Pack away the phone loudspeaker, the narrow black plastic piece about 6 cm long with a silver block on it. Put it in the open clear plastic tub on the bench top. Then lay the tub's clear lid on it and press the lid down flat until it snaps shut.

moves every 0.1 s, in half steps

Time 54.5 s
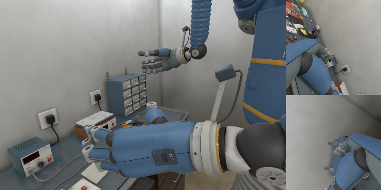C517 R500518493400502509509541591154t526483696i537667699m507668700r478668694e572406434 L483547352463511592590478538153t526517696i537333698m507332700r478331694e604466255

R503498503 L503496503
Lt511494502i500495498m500498500
Lt559458501i503476489m500486498r499494498
Lt592411479i506455473m500464493r498481493
R501498502 L501496502t580372447i509447461m501446481r494454477
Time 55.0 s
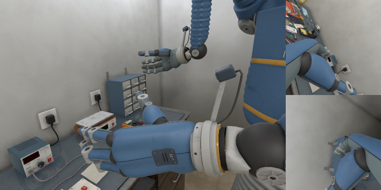C517 R500518493400502509509541591154t526483696i537667699m507668700r478668694e572406434 L483547352463510592590478538139t586478697i540311689m507315698r477324691e604466255

Lt517364426i507464470m501443468r494454474
Lt473402440m501469479r494463473
Lt469454473i501491491m500484485r497486487
Lt484489495i499497496m500495495
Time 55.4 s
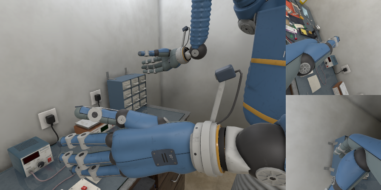C517 R500518493400502509509541591154t526483696i537667699m507668700r478668694e572406434 L483547351463510592590478538043t600340621i546279664m508262670r470274661e604466255

Lt497513512i489532525m499534522r501518515
R503498503 Lt488535520i485589542m499612529r504579532
Lt472557518i488626531m502658478r509642497
Lt452569499i496598509m504624432r510634436
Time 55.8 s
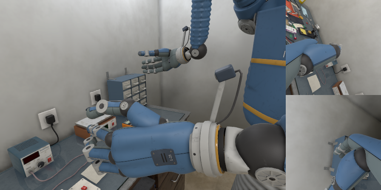C517 R500518493400502509509541591154t526483696i537667699m507668700r478668694e572406434 L483547352464510593590478537000t583372641i530366705m506375693r474360691e604466255

Lt456555489i500549496r507576421
Lt473533489i501515496
Lt485513495i501504499m500503489
Lt492503495i501504499m500500492r500500492
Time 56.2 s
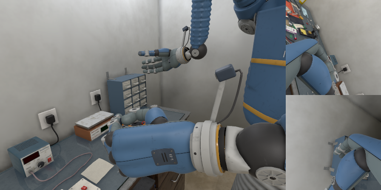C517 R500518493400502509509541591154t526483696i537667699m507668700r478668694e572406434 L483547352463511592590478538000t541427631i531418700m511430626r481436613e604466255

L500500506497502503500t496502498i501505499
L497504511489504505500t498501498
L494514521480508510500t499500498
L490520528473512514500t499500499
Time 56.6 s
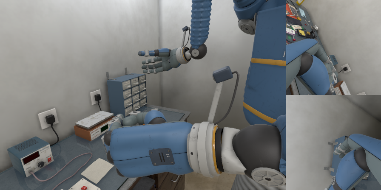C517 R500518493400502509509541591154t526483696i537667699m507668700r478668694e572406434 L482548353465514593591483537000t538429629i532422699m511430620r481436607e602466257

L485526534467514516500i500502500
L483528534466514519500
L484528538464514519500i500501500
L486530538464514519500
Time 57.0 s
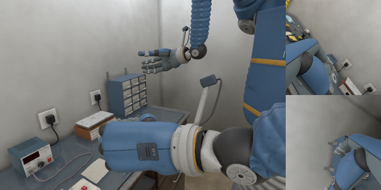C517 R500518493400502509509541591154t526483696i537667699m507668700r478668694e572406434 L480555359472529591596500530000t537429629i532423699m511430620r481436606e596466263

L484530538462514518500
L484530538462514518500
L485528540462516518500i500501500
L487530540464516519500
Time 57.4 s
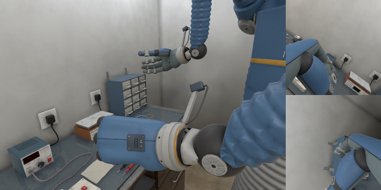C517 R500518493400502509509541591154t526483696i537667699m507668700r478668694e572406434 L477562365476547585597517518000t537429629i532423699m511430620r481436606e589465271

L487530540464514519500i499500500
L487532540464514519500i500501500
L487532540462514520500
L487530540462514520500
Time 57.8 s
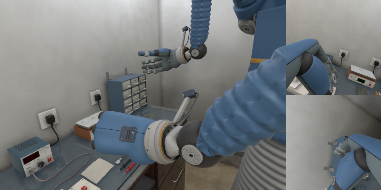C517 R500518493400502509509541591154t526483696i537667699m507668700r478668694e572406434 L474569371478561576595532502000t537429629i532423698m511430620r481436606e583464280

L487530540462514520500
L487532540462514520500
L489534539464516519500
L491534538464516519500
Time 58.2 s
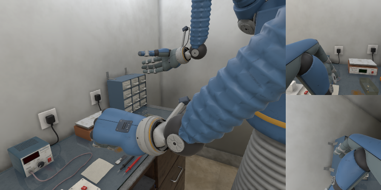C517 R500518493400502509509541591154t526483696i537667699m507668700r478668694e572406434 L471576377476574562590542485000t537429629i532424698m511430620r481436606e578463290

L493538533464514519500
L494538529462514520500
L495542526462514520500
L499544523462516520500
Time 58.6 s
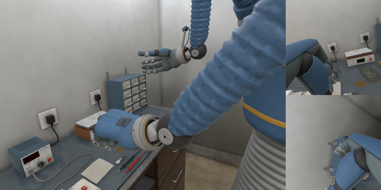C517 R500518493400502509509541591154t526483696i537667699m507668700r478668694e572406434 L469584382472584547582547466000t537429629i532424698m511430620r481436606e574463301

L501544523464514519500e473508583
L501542518467514516500e475500595
L501532516473510514500e477502590
L500524513478508511500e485504574
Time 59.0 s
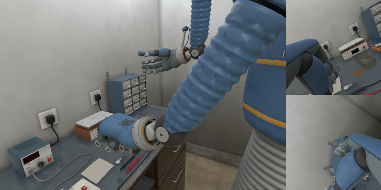C517 R500519493400502509509541591154t526483696i537667699m507668700r478668694e572406434 L468592384467588534574547451000t537429629i532424698m511430620r481436606e570462315

L500514506485504507500e490506551
hold
L502498499496500501500
L504496499
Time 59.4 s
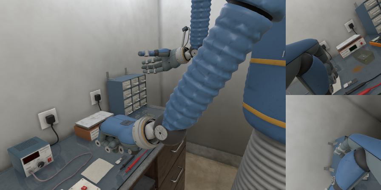C517 R500519493400502509509541591154t526483696i537667699m507668700r478668694e572406434 L468595385464589528570545445000t537429629i532424698m511430620r481436606e569461321

hold
hold
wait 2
L506494500
hold
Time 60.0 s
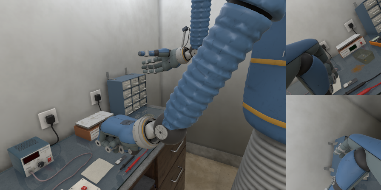C517 R500519493400502509509541591154t526483696i537667699m507668700r478668694e572406434 L468595385464589528570545445000t537429629i532424698m511430620r481436606e569461321

L506494498
hold
L504496499
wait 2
L500512508e495528518
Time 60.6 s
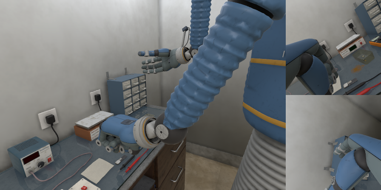C517 R500519493400502509509541591154t526483696i537667699m507668700r478668694e572406434 L468594385464589528570545445000t537429629i532424698m511430620r481436606e569461321

L495532518e490546543
L492546523e487564548
L492546523
L496540514501498502500
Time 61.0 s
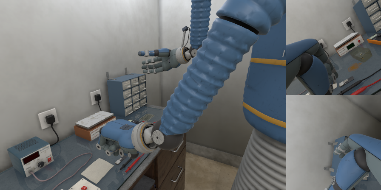C517 R500519493400502509509541591154t526483696i537667699m507668700r478668694e572406434 L467601388465589528570545445000t537429629i532424698m511430620r481436606e568467328

L502536508
L502530501
L504526499
L502518499
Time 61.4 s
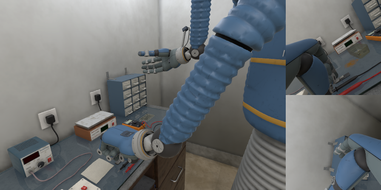C517 R500519493400502509509541591154t526483696i537667699m507668700r478668694e572406434 L466608390464589528570546445000t537429629i532423698m511430620r481436606e567474329

hold
hold
L494502508i500501500
L482502518
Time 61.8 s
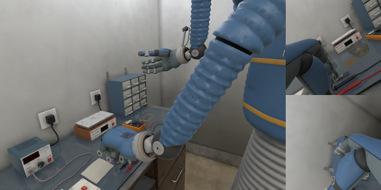C517 R500519493400502509509541591154t526483696i537667699m507668700r478668694e571406434 L466609390464589528570546446000t537429629i532424698m511430620r481436606e567475329

L475502527i500499500
L473498529i500501500
L475496528
L475494527
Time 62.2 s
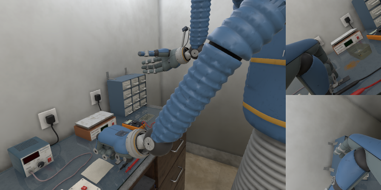C517 R500519493400502509509541591154t526483696i537667699m507668700r478668694e571406434 L461609395465589528571545445000t537430629i532424698m511430620r481436606e567479333

L480486523i500499500
L484476517i500499500
L492468509498498499500
L496464501496496493500i500501500
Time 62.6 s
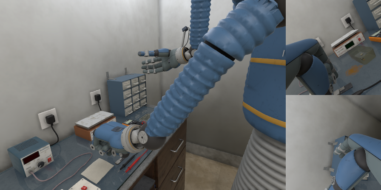C517 R500519493400502509509541591154t526483696i537667699m507668700r478668694e572406434 L457607398465589528571545445000t537429629i532423698m511430620r481436606e567479336

L499466498491494484500i500500501
L500472500485490477500
L501478502484490476500
L501482502485492479500
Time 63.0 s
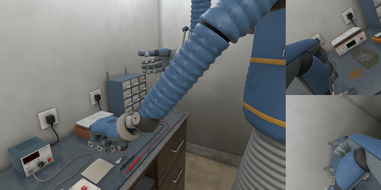C517 R500519493400502509509541591154t526483696i537667699m507668700r478668694e572406434 L457603398475595520578532446000t537430629i532423698m511430620r481436606e567471340

L501484498489494485500
L503486497490496486500
L503488495490494488500
L501488498490494488500
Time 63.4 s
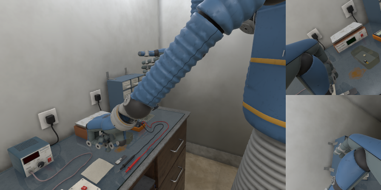C517 R500519493400502509509541591154t526483696i537667699m507668700r478668694e572406433 L456602397484598512582520447000t537430629i532423698m511430620r481436606e567468342

L499486498490492488500e507502586
L502486499490494486500e509510591
L502486499490494486500e508520583
L504488499490494486500e508524560
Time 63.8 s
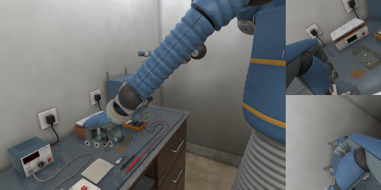C517 R500519493400502509509541591154t526483696i537667699m507668700r478668694e572406434 L456600397493600506585510449000t537430629i532423698m511430620r481436606e568467355

L501488498490494488500e505530538
L503492495491494492500e503528522
Le501526510
L505494496
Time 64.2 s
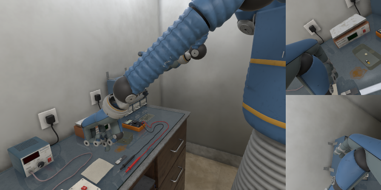C517 R500518493400502509509541591154t526483696i537667699m507668700r478668694e572406433 L456599397499600501587502451000t537430629i532423698m511430620r481436606e569468359

L505494496501500502500
L508498498
hold
hold
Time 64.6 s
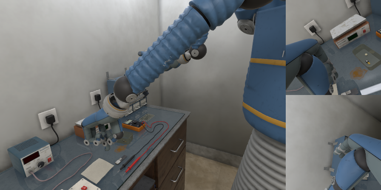C517 R500519493400502509509541591154t526483696i537667699m507668700r478668694e572406433 L456599397498600501587502451000t537430629i532423698m511430620r481436606e569467359

L516506485504502505500
L528506483507504510500
L540510480510506514500
L540502486513508515500
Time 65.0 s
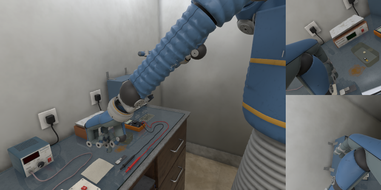C517 R500519493400502509509541591154t526483696i537667699m507668700r478668694e572406433 L459601395493600503586508450000t537430629i532423698m511430620r481436606e568464346

L542506485512508513500
L538506486514508512500
L539508484515510514500
L540508480517512516500e540624348
